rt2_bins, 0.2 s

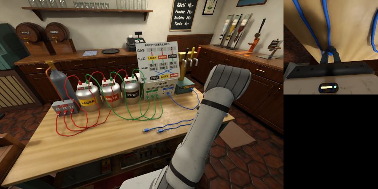R 395 -533 815, 2 -50 -87, 100 3 0, 15. Base. Camera 8 129 1396, 78 -20 -60, -24 -97 0

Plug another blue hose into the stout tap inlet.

0 128 128 134 128 128 128 255 128 128 128
